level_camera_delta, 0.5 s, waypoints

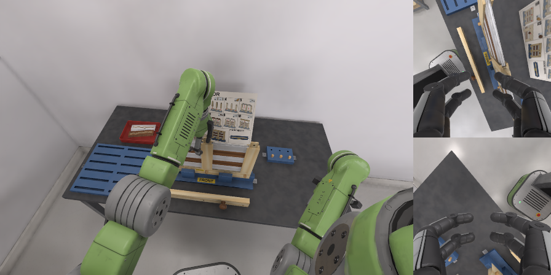R 417 719 258, 11 99 -4, -72 6 -69, 25, tips 18 -20 131, 18 20 131, -18 20 130, -18 -20 131. L -25 559 413, 0 100 0, 45 0 89, 40, tips 18 28 146, 18 -28 147, -18 -28 147, -18 28 147. Base. Head -9 52. Camera 1637, 0 78 62, 100 0 0

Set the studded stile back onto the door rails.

R501501500500500500499t500500499i500500500m500499500r500500500 L502500500500500500501t500500500i500499500m500501500r500500500 B459377632
